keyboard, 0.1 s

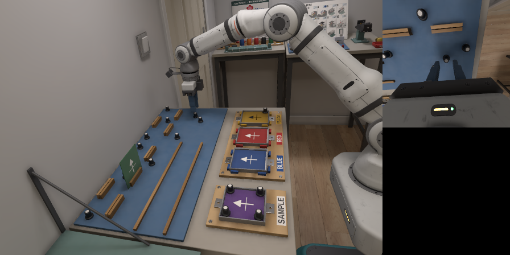R -47 449 980, 0 100 1, 26 -1 97, 32. Base. Camera 506, -7 48 87, 99 13 0

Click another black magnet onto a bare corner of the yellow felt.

> f4
